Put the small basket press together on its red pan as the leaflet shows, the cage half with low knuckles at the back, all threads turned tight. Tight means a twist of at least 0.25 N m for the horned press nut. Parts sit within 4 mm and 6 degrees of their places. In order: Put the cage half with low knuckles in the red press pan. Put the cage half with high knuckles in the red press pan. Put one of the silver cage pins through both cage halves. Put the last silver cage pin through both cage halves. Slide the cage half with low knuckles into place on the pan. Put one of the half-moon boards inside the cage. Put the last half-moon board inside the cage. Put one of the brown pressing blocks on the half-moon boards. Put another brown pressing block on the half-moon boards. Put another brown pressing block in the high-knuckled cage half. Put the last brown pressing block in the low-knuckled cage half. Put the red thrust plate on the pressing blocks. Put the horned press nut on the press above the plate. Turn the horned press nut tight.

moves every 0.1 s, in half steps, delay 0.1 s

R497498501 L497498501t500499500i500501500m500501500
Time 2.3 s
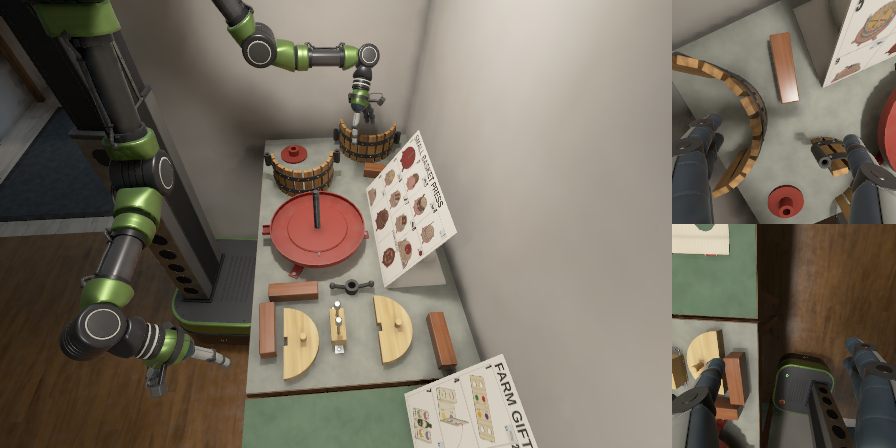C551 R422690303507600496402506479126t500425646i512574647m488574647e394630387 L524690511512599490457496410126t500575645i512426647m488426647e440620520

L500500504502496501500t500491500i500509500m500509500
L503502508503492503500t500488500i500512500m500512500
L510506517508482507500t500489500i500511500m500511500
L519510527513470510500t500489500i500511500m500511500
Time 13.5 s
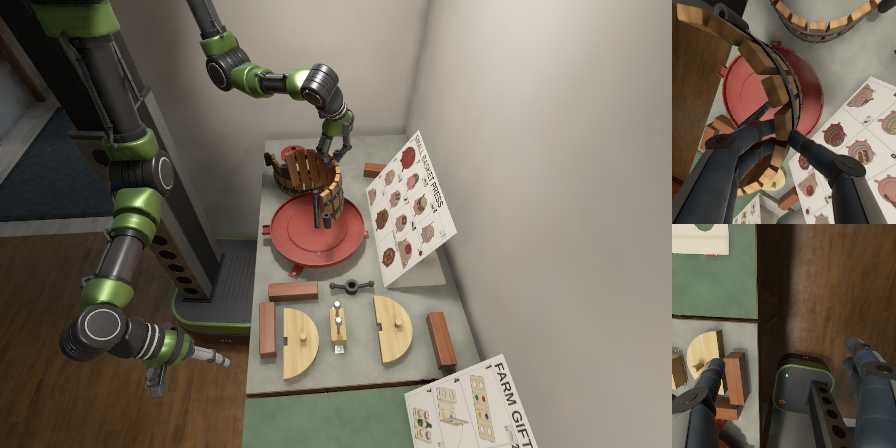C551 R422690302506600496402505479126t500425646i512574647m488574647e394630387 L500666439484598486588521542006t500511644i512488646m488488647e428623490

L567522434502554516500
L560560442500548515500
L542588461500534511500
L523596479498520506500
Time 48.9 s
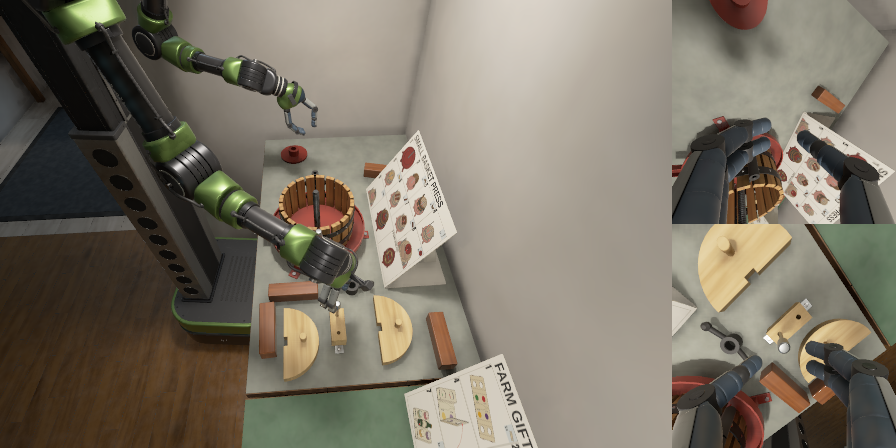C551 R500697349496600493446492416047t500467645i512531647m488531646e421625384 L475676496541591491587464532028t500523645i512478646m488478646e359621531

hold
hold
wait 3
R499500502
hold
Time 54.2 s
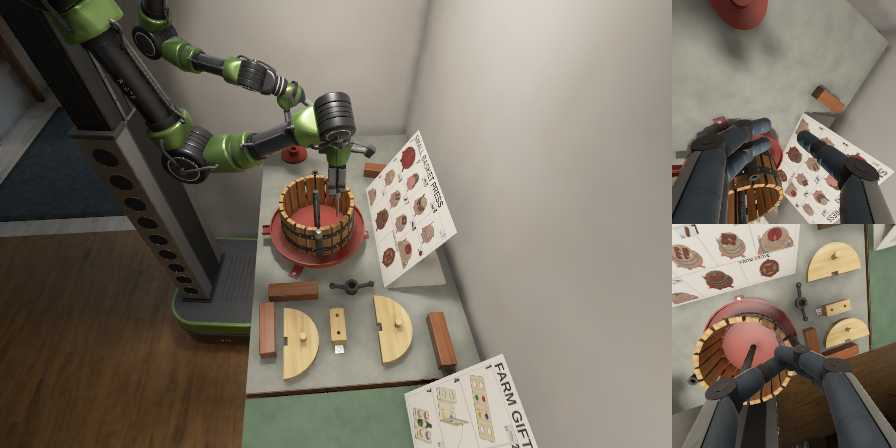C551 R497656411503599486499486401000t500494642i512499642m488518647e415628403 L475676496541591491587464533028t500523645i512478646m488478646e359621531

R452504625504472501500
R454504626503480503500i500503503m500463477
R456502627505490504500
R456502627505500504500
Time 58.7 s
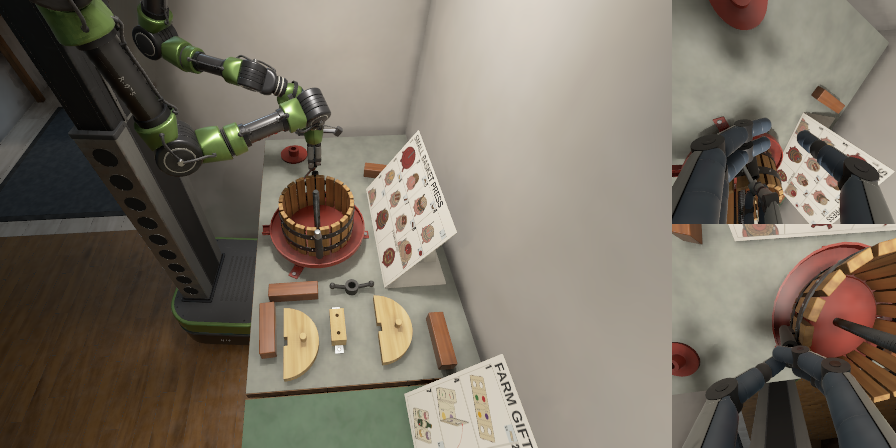C551 R482681458499600492508492401000t500493643i512497641m488516645e406630409 L475676496541591491587464533028t500523645i512478646m488478646e359621531

R490454503499494491500
R492448503497490486500
R493444501496484479500t500516492i500495497m500473486
R493444501494482476500t500519490i500493496m500471484
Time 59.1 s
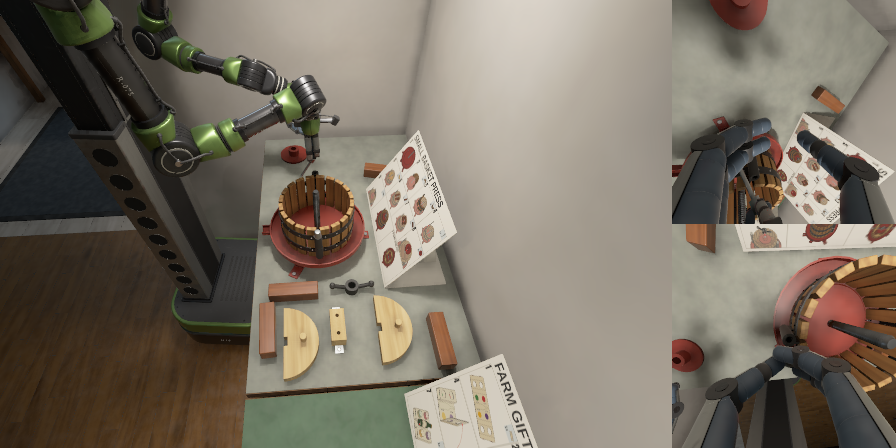C551 R482673459508599491512490401000t500493643i512497641m488515645e403630408 L475676496541591491587464533028t500523645i512478646m488478646e359621531

R494444500493482475500t500522488i500491495m500469483
R496446499491480473500t500523487i500490494m500468482
R495456496493478469500m500468481
R497466492496476466500i500489494
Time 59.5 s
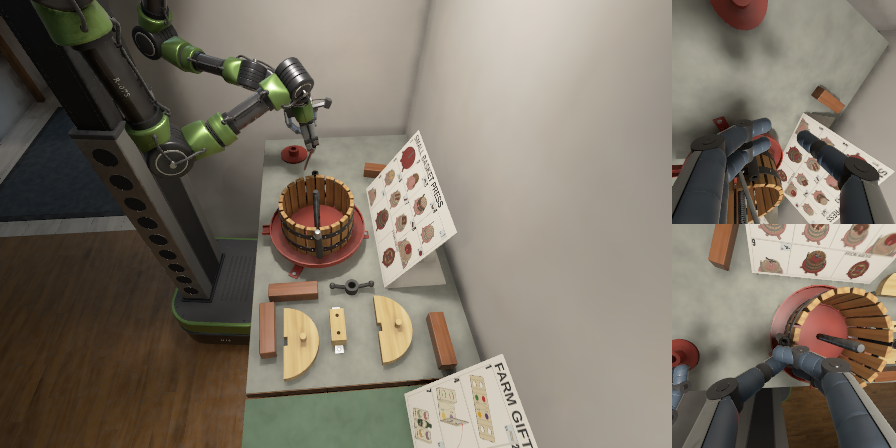C551 R481664459525596489522483404000t500494643i512497641m488515645e399631407 L475676496541591491587464533028t500523645i512478646m488478646e359621531

R497474490496476466500
R497480490496478468500
R499486493497482475500
R500490496498488484500
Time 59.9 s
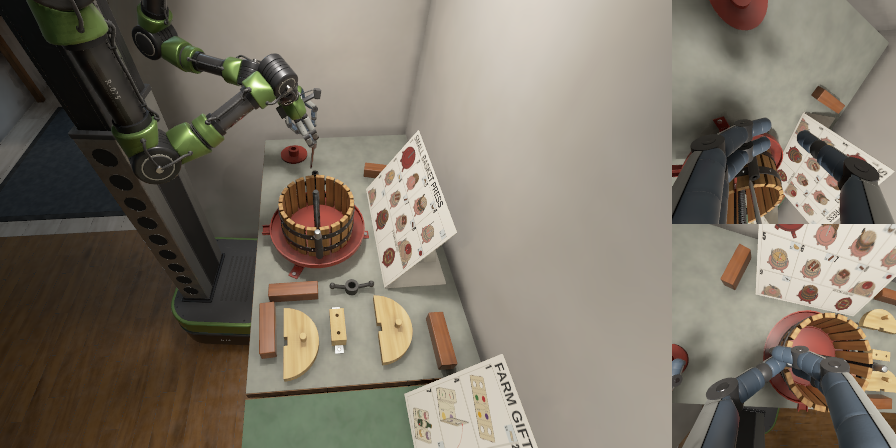C551 R482659457546588492532475409000t500494643i512497641m488515645e392631403 L475676496541591491587464533028t500523645i512478646m488478646e359621531

R501494498499494491500
hold
hold
hold
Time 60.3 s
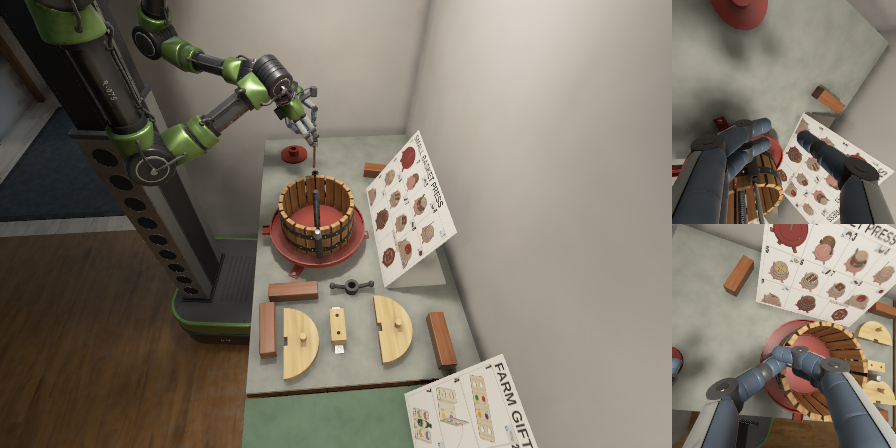C551 R482659457548587492532474409000t500494643i512497641m488515645e391631402 L475676496541591491587464533028t500523645i512478646m488478646e359621531

hold
hold
R496500499
R497500497
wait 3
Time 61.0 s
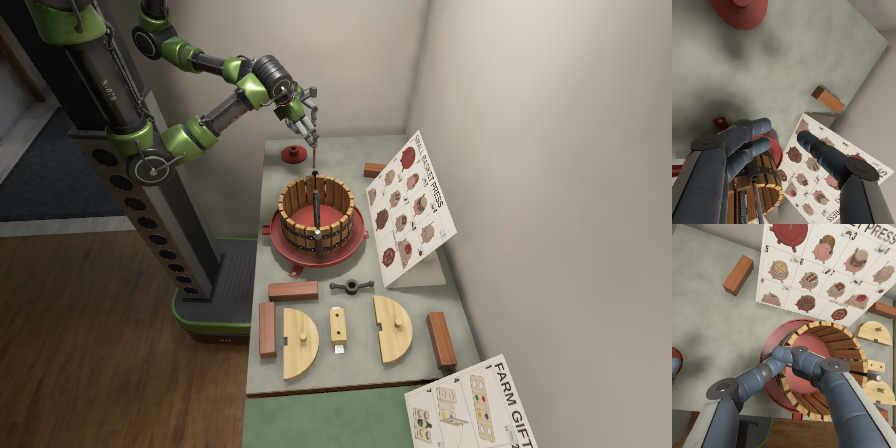C551 R482659457548587492532474409000t500494643i512497641m488515645e391631402 L475676496541591491587464533028t500523645i512478646m488478646e359621531

R496500500499500497500
R496502500497500497500
R494504500494500493500
R494506500491500490500
R493508501491500490500
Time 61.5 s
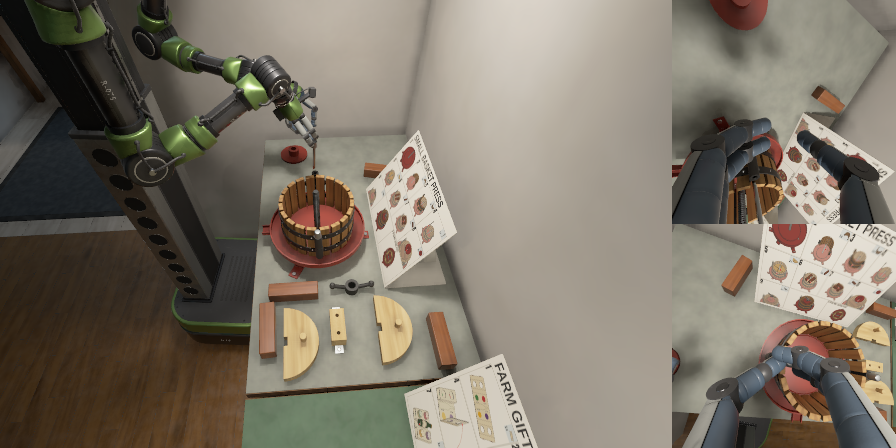C551 R481660457550586490532471410000t500494643i512497641m488515645e389631401 L475676496541591491587464533028t500523645i512478646m488478646e359621531

R495510502i500490493m500467480
R497508501497500497500
R498506499
hold
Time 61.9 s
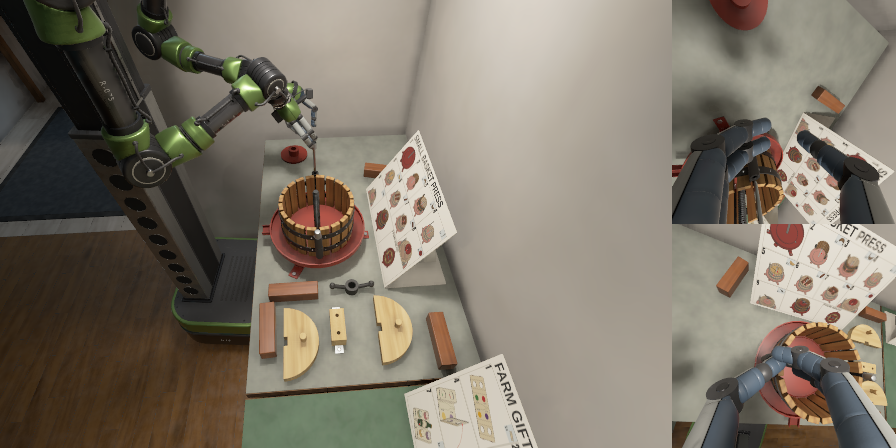C551 R481661457554583487531466411000t500494643i512497641m488515645e389631400 L475676496541591491587464533028t500523645i512478646m488478646e359621531

hold
hold
R498502499
R498506499
R498510499
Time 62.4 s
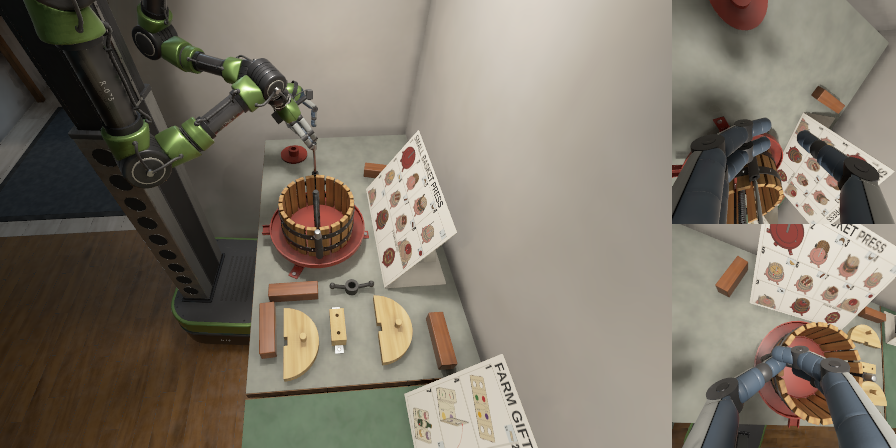C551 R481662457554583487531466411000t500494643i512497641m488515645e389631400 L475676496541591491587464533028t500523645i512478646m488478646e359621531

R498512499
R498514499
R498516499
R498518499
